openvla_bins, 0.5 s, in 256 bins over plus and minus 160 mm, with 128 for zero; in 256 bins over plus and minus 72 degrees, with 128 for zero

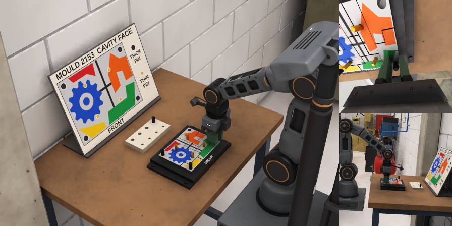R 154 81 1692, 1 78 62, 59 -50 63, 19. Base. Camera 1165, -2 -79 -62

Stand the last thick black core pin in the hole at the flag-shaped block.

125 107 114 128 128 128 69 128 128 128
